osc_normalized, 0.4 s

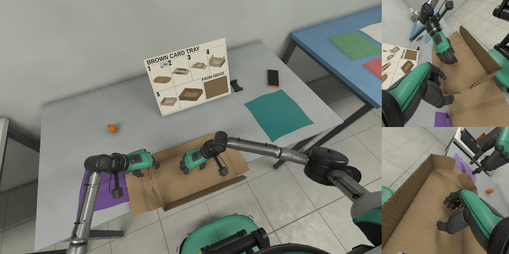R 434 39 828, 0 -1 -100, 11 99 -1, 49, tips 16 18 124, 21 83 126, 4 80 126, -12 81 122, -27 83 109. L 465 218 917, -1 0 -100, -15 99 0, 30, tips 15 -16 124, 15 -77 126, 6 -44 74, -10 -40 66, -22 -39 60. Base. Camera 201 111 1601, 49 -15 -86, -34 -94 -4

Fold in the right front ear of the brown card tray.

[-0.023, -0.085, 0.194, 0.001, -0.003, -0.028, -0.07, -0.003, -0.007, 0.000, 0.000, -0.017, -0.005, 0.000, 0.000, 0.000, 0.000, 0.000, 0.000, 0.000, 0.000, 0.000, -0.052, -0.179, -0.011, 0.003, 0.000, -0.043, 0.38, 0.000, 0.000, 0.000, 0.000, 0.000, 0.000, 0.000, 0.000, 0.000, 0.000, 0.000, 0.000, 0.000, 0.000, 0.000, 0.000, 0.000, 0.000]
